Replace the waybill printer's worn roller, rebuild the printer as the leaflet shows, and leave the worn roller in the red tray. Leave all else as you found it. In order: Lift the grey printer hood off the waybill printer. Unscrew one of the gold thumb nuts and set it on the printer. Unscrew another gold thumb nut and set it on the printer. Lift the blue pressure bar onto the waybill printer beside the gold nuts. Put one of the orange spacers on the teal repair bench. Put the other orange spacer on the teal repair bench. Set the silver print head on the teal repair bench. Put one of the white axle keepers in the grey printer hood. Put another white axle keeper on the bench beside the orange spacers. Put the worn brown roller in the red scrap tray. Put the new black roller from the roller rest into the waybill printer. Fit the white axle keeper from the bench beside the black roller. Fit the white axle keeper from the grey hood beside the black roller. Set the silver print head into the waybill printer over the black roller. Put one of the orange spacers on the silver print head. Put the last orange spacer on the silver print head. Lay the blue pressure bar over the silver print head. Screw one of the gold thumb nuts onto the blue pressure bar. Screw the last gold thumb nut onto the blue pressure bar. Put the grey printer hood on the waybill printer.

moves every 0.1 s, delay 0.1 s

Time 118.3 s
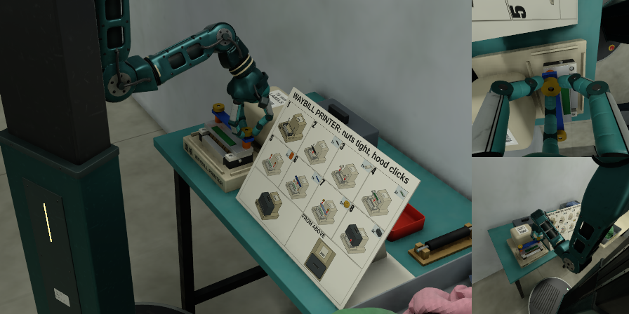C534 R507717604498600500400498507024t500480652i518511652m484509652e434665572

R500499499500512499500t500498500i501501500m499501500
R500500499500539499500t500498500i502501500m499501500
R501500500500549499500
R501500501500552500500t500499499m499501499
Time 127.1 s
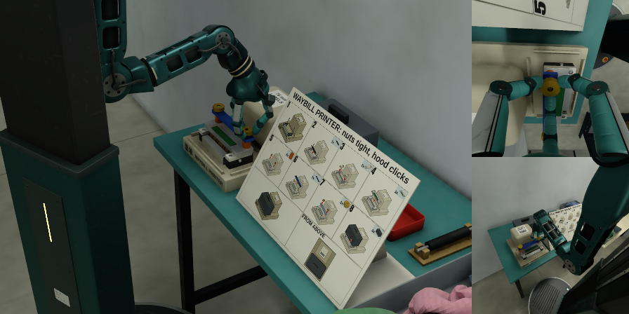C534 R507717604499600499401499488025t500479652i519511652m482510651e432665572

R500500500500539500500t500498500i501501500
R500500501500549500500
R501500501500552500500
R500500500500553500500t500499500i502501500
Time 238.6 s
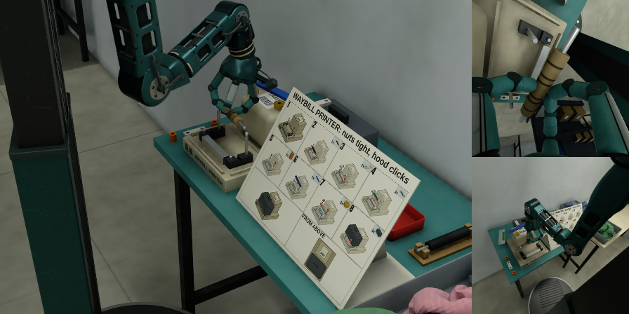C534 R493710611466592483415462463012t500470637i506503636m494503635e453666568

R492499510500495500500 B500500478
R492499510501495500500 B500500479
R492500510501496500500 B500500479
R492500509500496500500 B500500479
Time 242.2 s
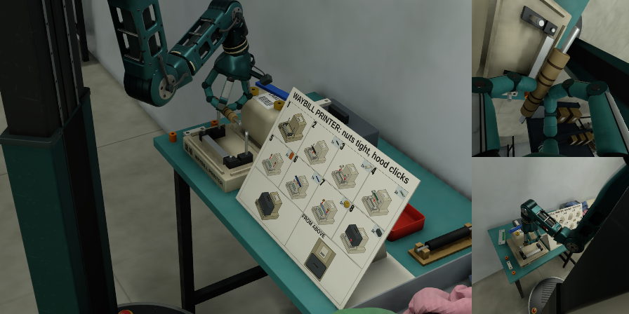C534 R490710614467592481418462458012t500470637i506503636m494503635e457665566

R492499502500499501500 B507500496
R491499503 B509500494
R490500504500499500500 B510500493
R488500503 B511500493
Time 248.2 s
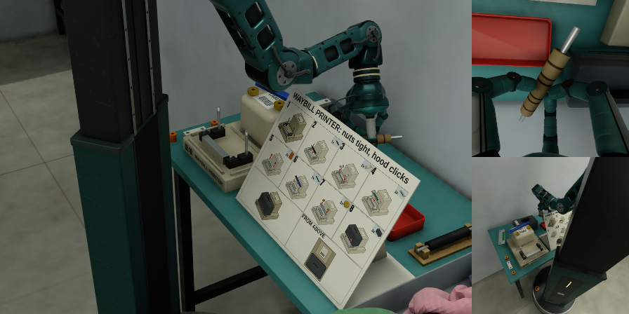C534 R578719593509599511502489599012t500470637i506503636m494503635e518657567

R514514478505531500500
R513514477506531500500
R512514477506531500500
R511515476506531500500
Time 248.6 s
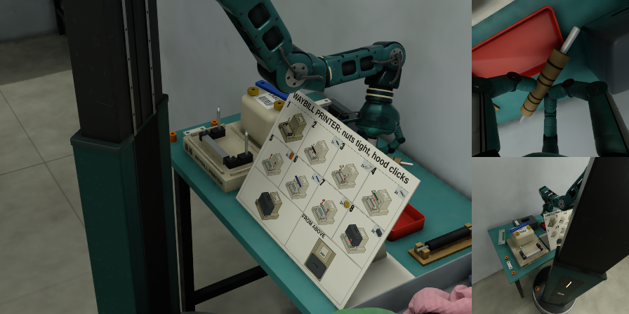C534 R584725583516598514547480586012t500470637i506503636m494503635e524655563

R510515476506530501500
R509515478506528501500
R507514481506525500500
R504513487504517499500
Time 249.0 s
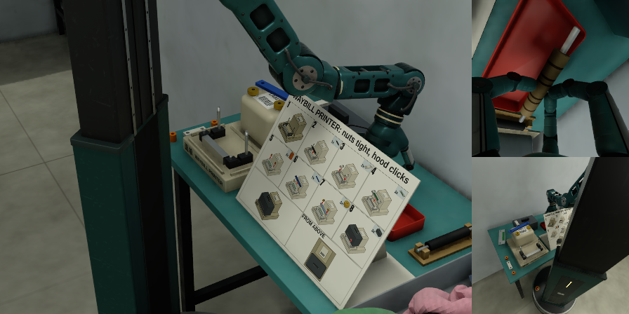C534 R589732573521597515580474555012t500470637i506503636m494503635e529654557

R501511493501508499500
R500507497500503500500
hold
hold
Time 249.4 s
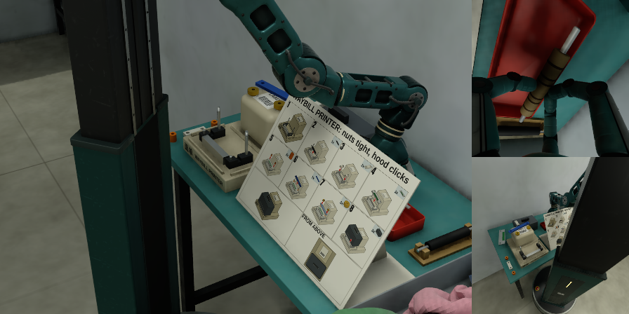C534 R589736571523596514586473544012t500470637i506503636m494503635e531653555

hold
R499500501
R497500501500499500500
R496500501
R497501501
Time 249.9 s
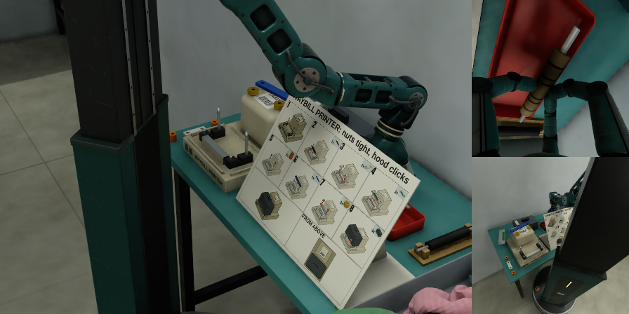C534 R589736571523596514585473544012t500470637i506503636m494503635e530654555

R498505500
R499510500
R500514500
R500516500
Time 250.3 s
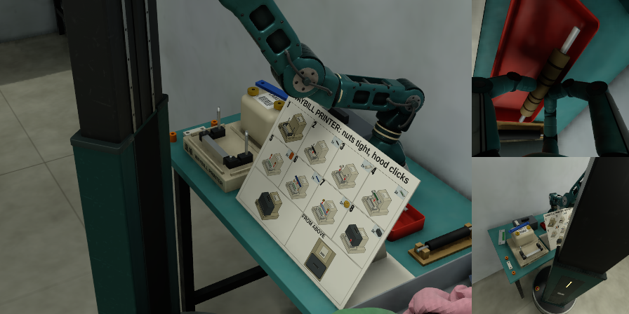C534 R588739571523596514585473545012t500470637i506503636m494503635e531653555

R500512500
R500508500
R500504500
hold
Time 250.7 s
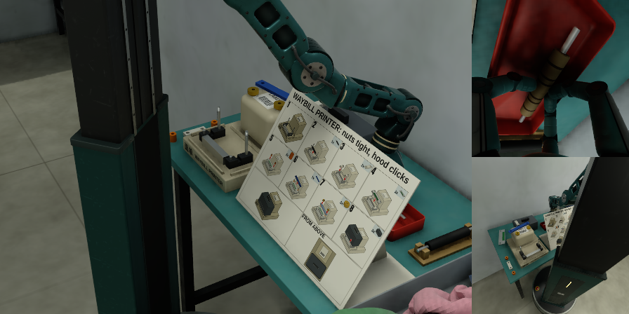C534 R588744571523596514585473544012t500470637i506503636m494503635e534651556

hold
hold
Rt500506497i492495494m508495494
Rt500500501i499500500m501500500
Rt500499501i501500500m499500500
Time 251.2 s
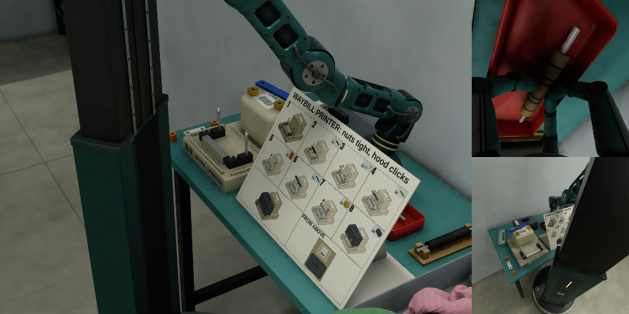C534 R588745571523596514585473545012t500470637i506503636m494503636e535651556

Rt500498503i502501500m498501500
Rt500497504i505503499m495503499
Rt500496503i509505500m490506500
Ri514508500m487508500
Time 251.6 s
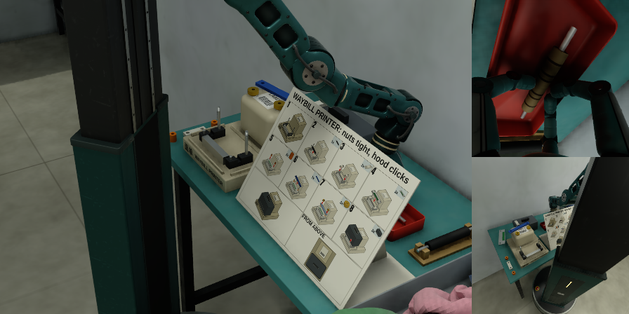C534 R588745571523596514585473545020t500467641i509505636m491505635e535651556

Rt500499498m489506501
hold
hold
Rt500500499
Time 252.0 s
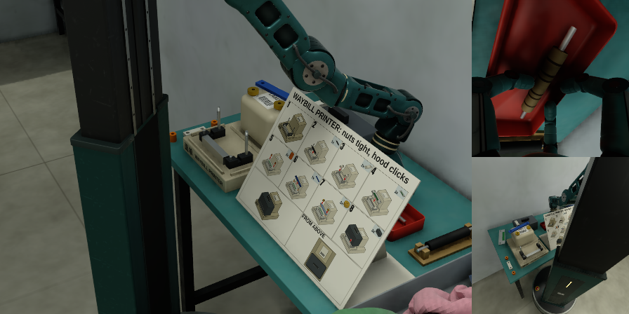C534 R588745571523596514585473545039t500466639i522512636m479512636e535651556

Rt500505497
hold
hold
Rt500504500
Rt500504499i495497498m505497498
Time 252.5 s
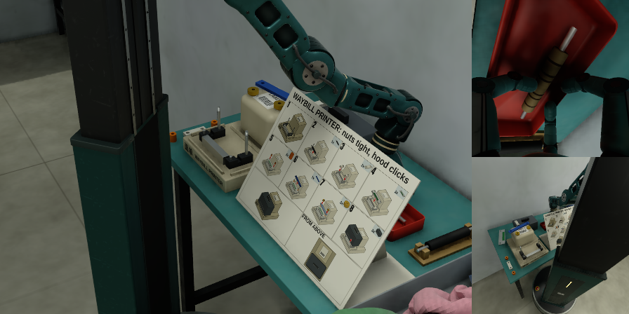C534 R588745571523596514585473545036t500471636i522513636m478513636e535651556

R501498500t500509496i489494494m511494494
R501493500t500501500i501500500m499501500
R502484499499498500500
R505475498499496499500
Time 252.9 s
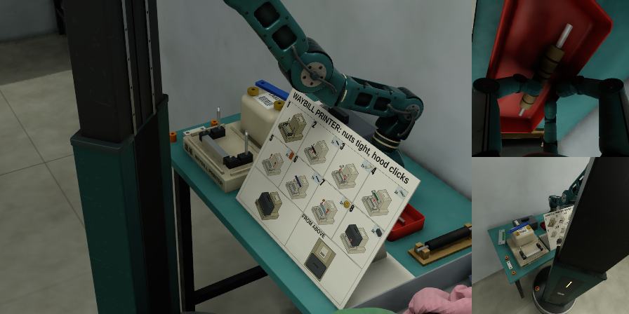C534 R588742571523596514585473545025t500477635i517510634m483510634e534651556

R514471495497490498500i503502502
R526471490495481497500
R533474488494477496500
R532478488495479496500
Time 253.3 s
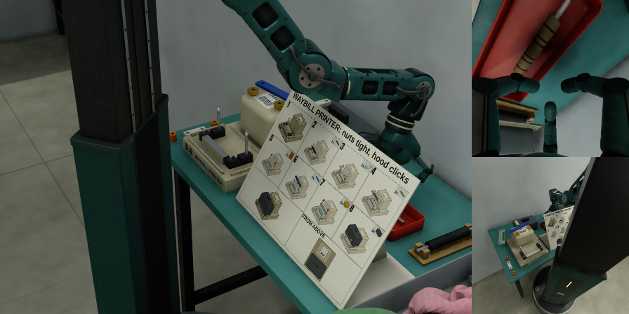C534 R594731569524596514576473559034t500474636i522513636m478513636e533652555

R524486491496484496500
R513495495497490497500
R505500498
R501500500500499499500
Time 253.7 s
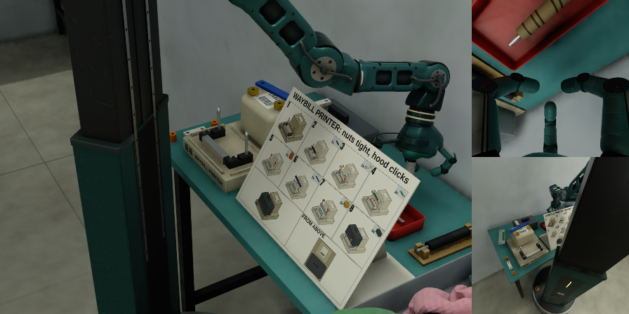C534 R605725564525596514557474578034t500474636i522513637m478513636e538648555

hold
R500501500
hold
hold
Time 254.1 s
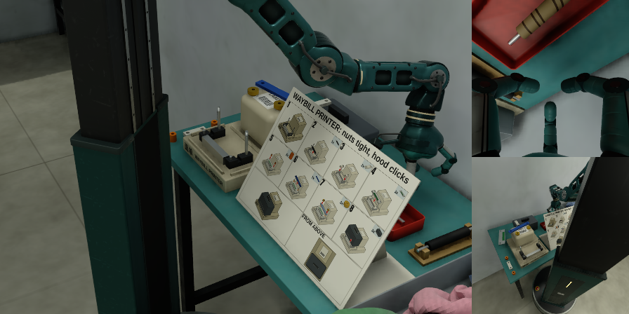C534 R605725565526596515556473578034t500474636i522513637m478513636e539648555

R500500499
R499500497 B501500502
R498500498500501500500 B502500505
R498500498 B503500508
R497500498 B504500510
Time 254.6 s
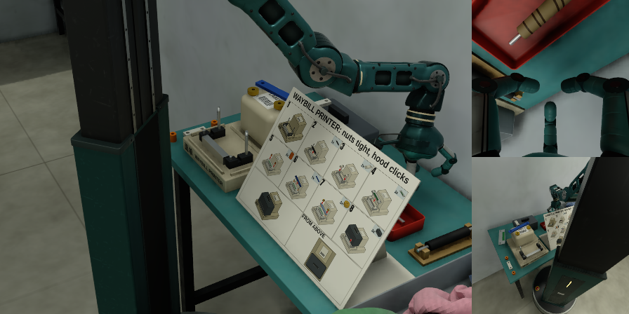C534 R605725564526596515556473578034t500474636i522513637m478513636e538648555

R496500495500501500500 B505500512
R496500493500502500500 B505500514
R495500492500503500500 B506500515
R495500490500503500500 B507500517
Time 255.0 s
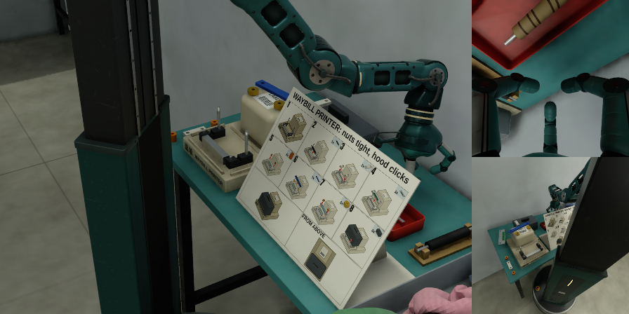C534 R605725566525596515555473579034t500474636i522513637m478513636e538650556

R495501488500503500500 B507500519
R495501488500503500500 B508500521
R494500487500503500500 B509500522
R494500485500504500500 B509500522
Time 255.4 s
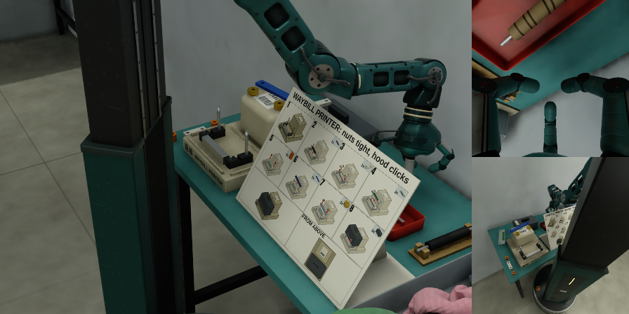C534 R605726568525595515554473580034t500474636i522513637m478513636e537653556

R494500483499504500500 B509500522
R493500482499504501500 B509500523
R494500483500504500500 B509500524
R494500482500504500500 B509500524
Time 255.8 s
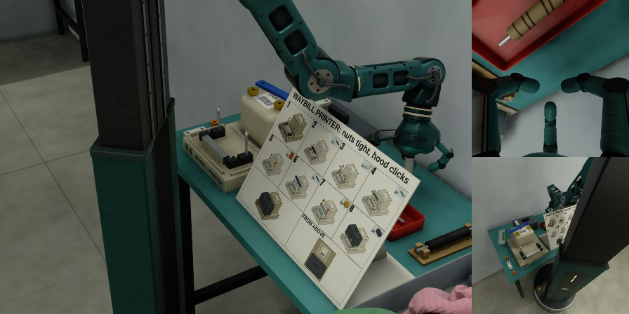C534 R605725569525596515553474581034t500474636i522513637m478513636e537655556

R494500482500504500500 B509500523
R495500482500505500500 B509500522
R495500482500505500500 B508500521
R495500482500504500500 B508500520
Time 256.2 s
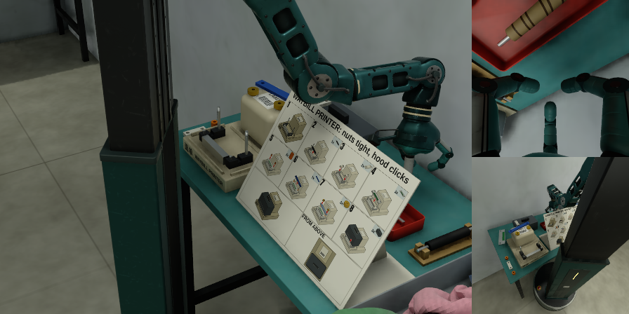C534 R605725570525596516553473581034t500474636i522513637m478513636e537658556

R496500484500504500500 B507500518
R496500485500504500500 B507500517
R497500486500504500500 B506500515
R498500487499503500500 B505500513
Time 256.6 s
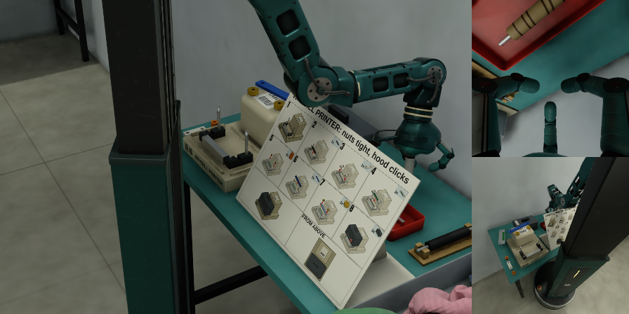C534 R605725569525596516553473580034t500474636i522513637m478513636e537659555

R498500488499503500500 B504500511
R498500489500503500500 B503500509
R498500491500502500500 B502500506
R499500493500502500500 B502500504
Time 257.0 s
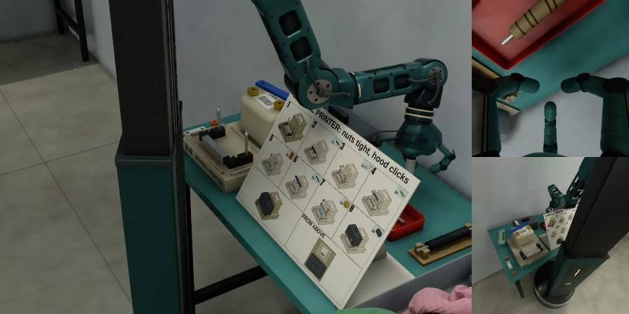C534 R605725568525596515554473580034t500474636i522513637m478513636e537660555

R501500494
R501500495500501500500
R501500496
hold
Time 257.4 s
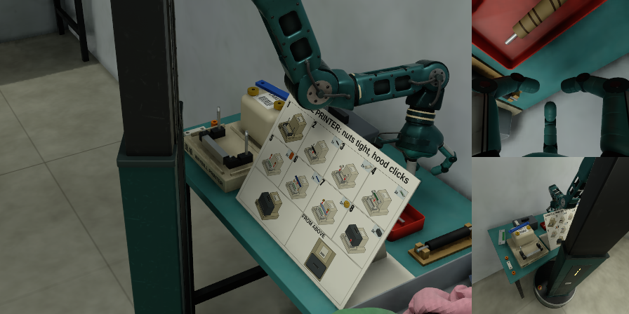C534 R606726566525596515555473579034t500474636i522513637m478513636e537660554

hold
hold
R501497496500500501500t500495500i504502500m496502500
R503495490499499502500
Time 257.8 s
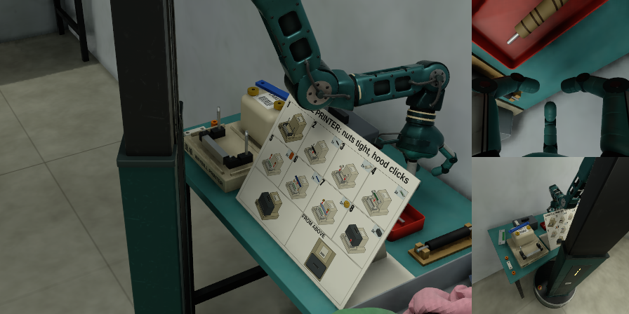C534 R606726565525596514556473579034t500474636i522513637m478513636e537660554

R507497477497499505500
R511501465495498508500i502501500
R514503456494498510500
R515503452493497511500
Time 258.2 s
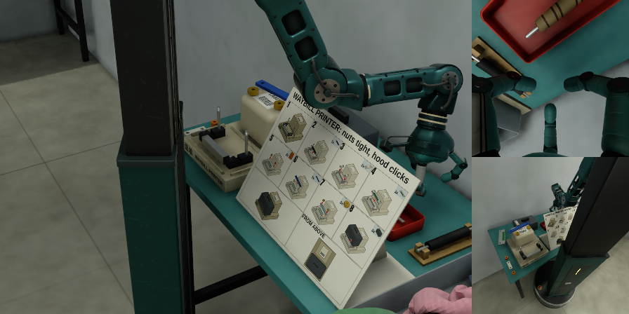C534 R608725555518598511556481581043t500470636i526515637m474515636e543658552

R514503454493497510500
R512504460494498508500
R508506473495499506500
R504506487497499503500
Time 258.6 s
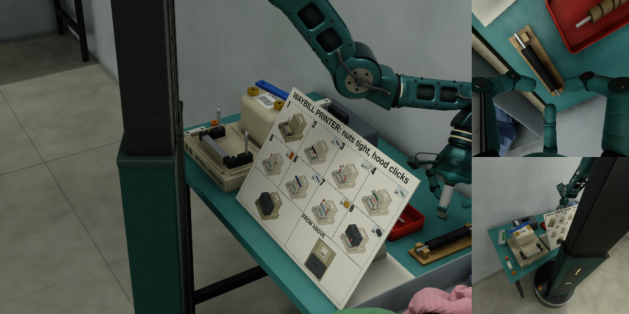C534 R614727535503600503554496584044t500469636i526515637m474515636e558649547

R501504496
R500501499
hold
hold
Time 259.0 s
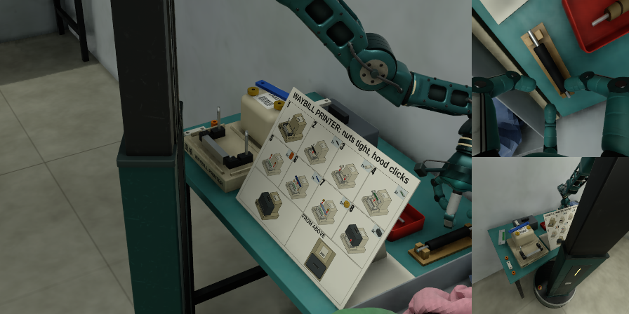C534 R615728532500600500553500585044t500469636i526515637m474515636e563645546

R500501500
R500505500e500505500
R500513500e500513500
R500520500e501518500
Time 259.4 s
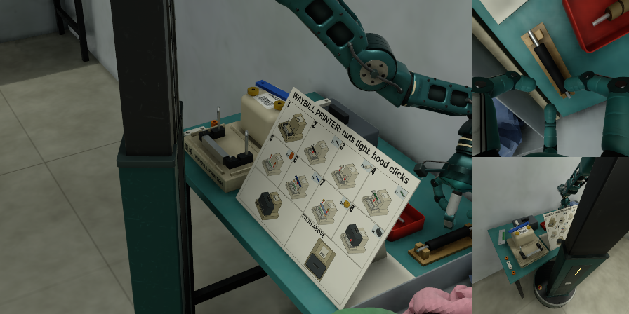C534 R615729532500600500554500584044t500469636i526515637m474515636e563646546

R500523500e503518500
R500523500e504516500
R500520500e502517500
R500512500e496522500
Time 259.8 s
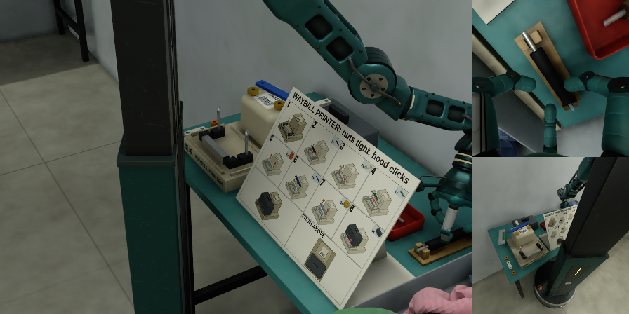C534 R614739532500600500554500584044t500469636i526515637m474515636e564653546

Re496516500
hold
hold
hold
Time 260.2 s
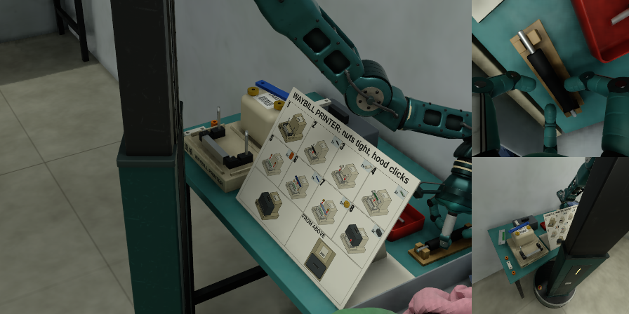C534 R615742532500600500554500584044t500469636i526515637m474515636e563659546

hold
R500504500
R500508500t500501500i497498499m502499500
R501509500t500506500i492496499m507496500
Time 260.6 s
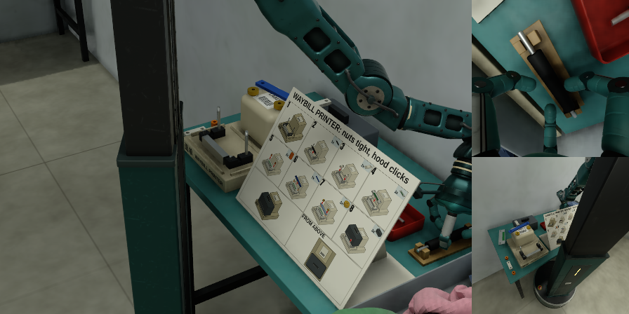C534 R614743532500600500554500584044t500469636i526515637m474515636e563659546

R500509500t500511500i491495500m509495500
Rt500502499i499499499m501499499
Rt500503498i497498497m503498497
Rt500503497i494496495m505497496
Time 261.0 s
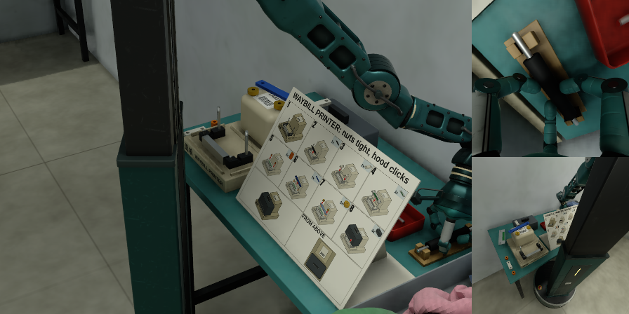C534 R615746532500600500554500584030t500477636i520512637m480511636e566656546

Rt500505497i492495495m507496496
Rt500506498i492495496m507496496
Rt500504499i493496497m505497498
R500500500
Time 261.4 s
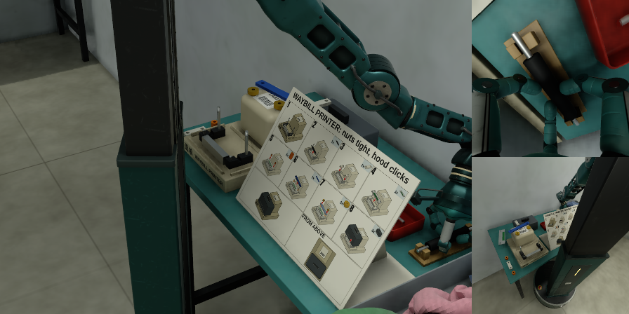C534 R614746532500600500554500584028t500478634i520512635m481511634e566656546

Ri493496497
hold
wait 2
R500500500
R500497500
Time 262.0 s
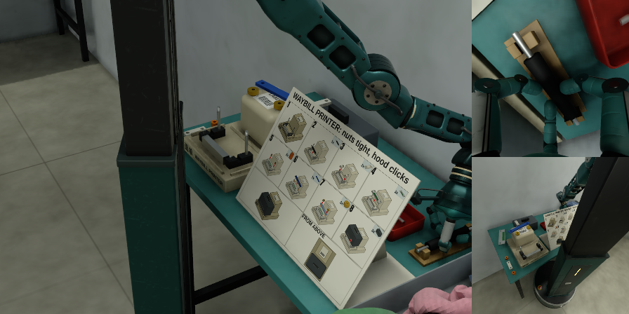C534 R615746532500600500554500584027t500479635i520512635m482510635e566656546

R500493500
R500491500
R500491500499500500500
hold
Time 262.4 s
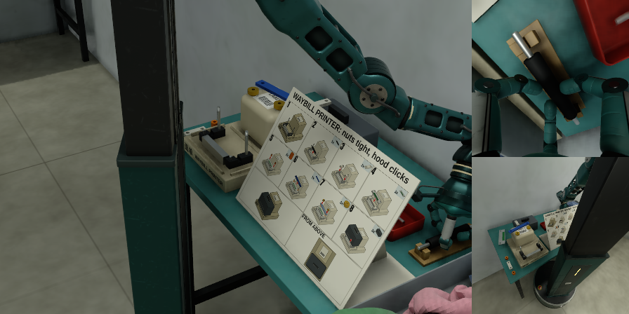C534 R615744532500600500554500584027t500479635i520512635m482510635e564658546

R500498500t500504498i491495496m506497497
Ri490494495m507496496
Rt500505497m507496495
R500499500i490494494
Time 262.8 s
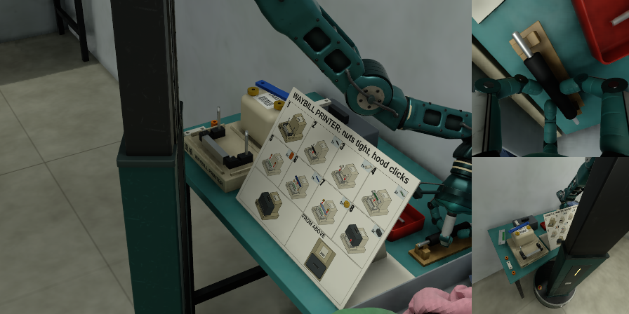C534 R614742532500600499554501584027t500479635i520512636m482510635e563659547

R500494500e501494499
R500486500e501486499
R500479500e501480499
R500476500e500479499
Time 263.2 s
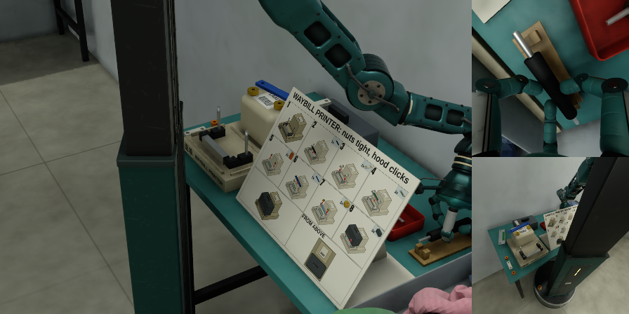C534 R615738532500600499554500584026t500480635i520512636m482510635e563656547

R499477500e500479500
R499481500e502477500
R500488500e503483500
Re502494499
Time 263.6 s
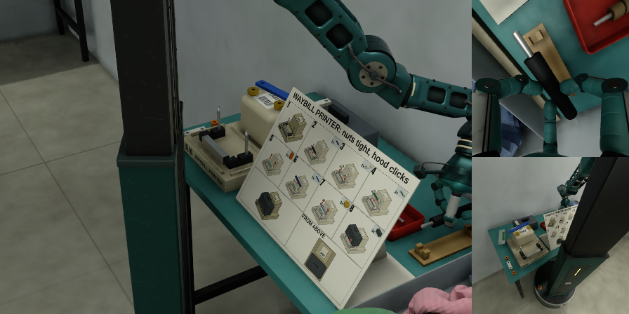C534 R614729532500600499554501584026t500480635i520512636m482510635e563646547

hold
hold
hold
R496497506500497500500
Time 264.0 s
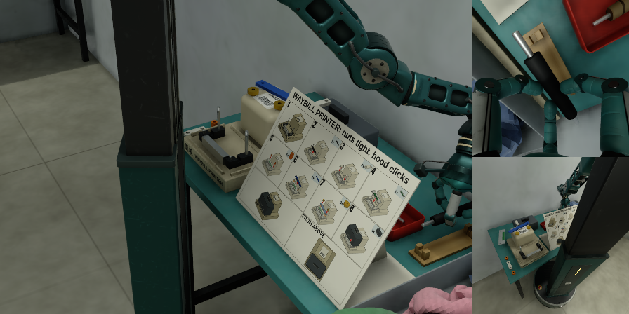C534 R615729532500600499554501584026t500480635i520512636m482510635e564645547

R492495513501493500500
R486493525501488500500
R481490535500483499500
R476487542500478498500
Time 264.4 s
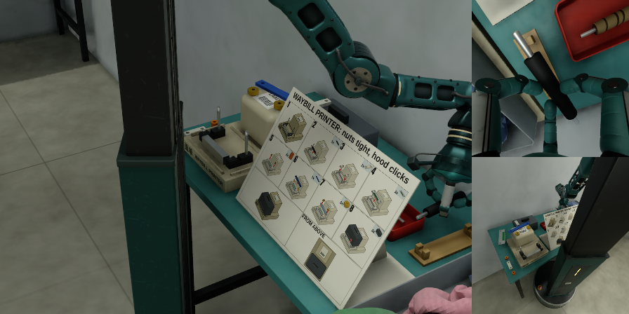C534 R610726540500600500541500591026t500480635i520512636m482510635e556651549

R473486545501476498500
R473486546501476498500
R473486545501476498500
R473486545500475498500
